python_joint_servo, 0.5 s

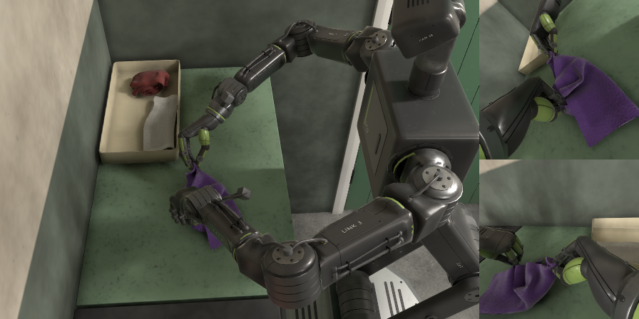R joints 54 53 -70 105 60 -27 66, 520 -94 925, 0 73 -68, 100 5 6, 0, tips 16 39 123, 22 52 125, 2 47 126, -12 47 122, -28 49 109. L joints 92 35 -112 94 96 -31 -14, 512 59 892, 7 0 -100, -37 93 -3, 0, tips 15 -41 124, 22 -54 127, 5 -43 122, -12 -47 122, -28 -49 109. Torso joints 426. Base. Camera 402 836 1959, 0 -68 -74, -100 0 0
right.servo_j([0.936, 0.924, -1.217, 1.838, 1.054, -0.470, 1.149])
right.gripper.move(0.000)
right.move_thumb(0.016, 0.039, 0.123)
right.move_index(0.022, 0.052, 0.125)
right.move_middle(0.002, 0.047, 0.126)
right.move_ring(-0.012, 0.047, 0.122)
right.move_little(-0.028, 0.049, 0.109)
left.servo_j([1.609, 0.613, -1.947, 1.645, 1.671, -0.541, -0.248])
left.gripper.move(0.000)
left.move_thumb(0.015, -0.041, 0.124)
left.move_index(0.022, -0.054, 0.127)
left.move_middle(0.005, -0.043, 0.122)
left.move_ring(-0.012, -0.047, 0.122)
left.move_little(-0.028, -0.049, 0.109)
torso.move(0.426)
base.move(0.000, 0.000, 0.000)

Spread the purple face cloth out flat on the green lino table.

right.servo_j([0.932, 0.923, -1.218, 1.835, 1.052, -0.465, 1.147])
right.move_thumb(0.020, 0.071, 0.105)
right.move_index(0.019, 0.031, 0.115)
right.move_middle(0.005, 0.036, 0.119)
right.move_ring(-0.012, 0.048, 0.122)
right.move_little(-0.028, 0.050, 0.109)
left.servo_j([1.617, 0.617, -1.907, 1.615, 1.785, -0.602, -0.385])
left.move_thumb(0.021, -0.080, 0.102)
left.move_index(0.018, -0.027, 0.115)
left.move_middle(0.005, -0.039, 0.120)
left.move_little(-0.028, -0.050, 0.109)
torso.move(0.429)
